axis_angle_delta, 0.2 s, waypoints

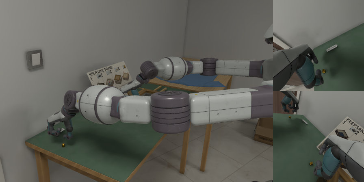R 877 86 92, 0 1 -100, 92 39 0, 15, tips 24 34 133, 26 83 135, 9 54 93. L 980 508 51, 1 -1 -100, -98 -22 0, 15, tips 24 -34 133, 26 -82 135, 9 -55 92. Base. Camera 200 1128 637, 48 -81 -34, -85 -52 3

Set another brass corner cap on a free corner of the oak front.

right position: 0.1 0.0 -0.4; rotation: 0.54 0.58 -0.61 0.2; gripper: 1.5; thumb: 0.0 0.0 0.1; index: 0.0 0.0 0.0; middle: 0.0 0.0 0.0
left position: 0.0 -0.1 -0.1; rotation: 0.18 -0.23 -0.96 0.7; gripper: 1.4; thumb: 0.0 0.0 0.0; index: 0.0 0.0 0.0; middle: 0.0 0.0 -0.1
base: 0.0 0.0 0.0
